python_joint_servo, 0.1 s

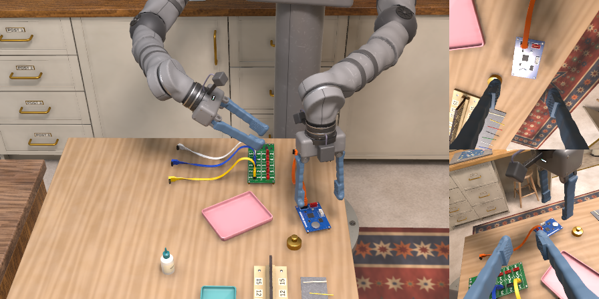R joints 55 26 -47 72 -102 85 -87, 631 -23 174, 1 85 -53, 100 -1 0, 40. L joints 76 8 -72 41 95 -103 88, 732 133 102, 13 6 -99, -42 91 0, 77. Camera 1806 173 1091, -76 -18 -63, -21 98 -3
right.servo_j([0.967, 0.446, -0.827, 1.249, -1.787, 1.480, -1.523])
right.gripper.move(0.040)
left.servo_j([1.333, 0.143, -1.254, 0.720, 1.651, -1.801, 1.537])
left.gripper.move(0.077)

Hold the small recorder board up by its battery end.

right.servo_j([0.967, 0.446, -0.826, 1.250, -1.788, 1.479, -1.522])
left.servo_j([1.326, 0.141, -1.256, 0.714, 1.643, -1.789, 1.529])
